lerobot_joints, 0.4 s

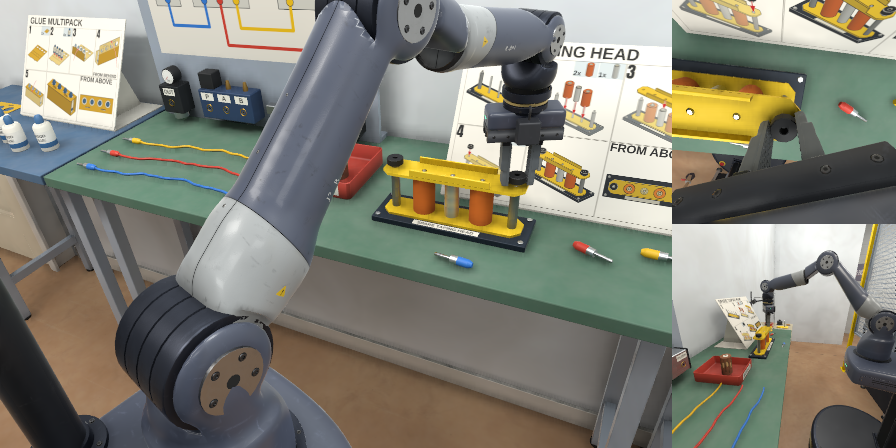R joints 2 53 51 0 76 140, 652 -15 116, 0 0 -100, 62 -78 0, 28. Torso joints 470. Camera -81 -358 565, 57 61 -56, 68 -72 -9
{"j1.pos": 1.5, "j2.pos": 52.9, "j3.pos": 50.8, "j4.pos": 0.0, "j5.pos": 76.3, "j6.pos": 139.8, "grip.pos": 26, "t1.pos": 470.0}

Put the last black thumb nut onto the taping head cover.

{"j1.pos": 1.5, "j2.pos": 52.9, "j3.pos": 50.9, "j4.pos": 0.1, "j5.pos": 76.2, "j6.pos": 168.4, "grip.pos": 39, "t1.pos": 469.9}
